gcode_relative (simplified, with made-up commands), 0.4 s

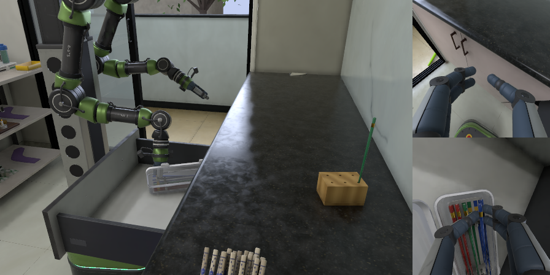R 270 -216 52, -19 26 -95, -24 92 30, 3, tips 0 -11 146, 12 10 147, -12 9 147. L 420 218 248, 69 32 -64, 42 -91 0, 20, tips 0 20 145, 12 -18 147, -12 -18 147. Base. Camera 557 -1309 727, -8 91 -42, 100 8 -1

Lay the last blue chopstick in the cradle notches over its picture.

T1 G91 G1 X0.0 Y0.0 Z0.0 A0.0 B0.0 C0.0 S11.8
T1 M100 (thumb) 0.0 -4.5 0.3
T1 M100 (index) 0.0 5.0 0.3
T1 M100 (middle) 0.0 5.0 0.3
T2 G91 G1 X0.0 Y0.0 Z0.0 A0.0 B0.0 C0.0 S19.7
